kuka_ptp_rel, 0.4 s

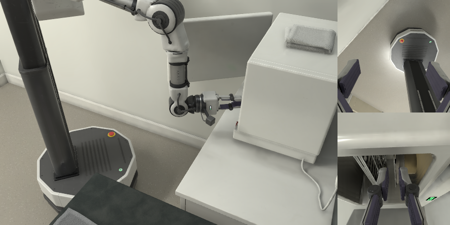R joints 82 38 80 -23 89 96, 595 -590 939, 97 -25 0, 0 0 -100, 16. L joints 142 0 126 0 -16 0, 447 247 1086, 0 0 -100, 0 -100 0, 96. Torso joints 810. Camera 93 -1403 1642, 22 75 -63, 95 -30 -2

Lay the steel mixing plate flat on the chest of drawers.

R: PTP_REL {A1 -0.16, A2 -0.44, A3 -0.90, A4 0.81, A5 -0.70, A6 0.26}
L: PTP_REL {A1 -0.04, A2 0.01, A3 -0.08, A4 0.00, A5 -0.05, A6 -0.02}
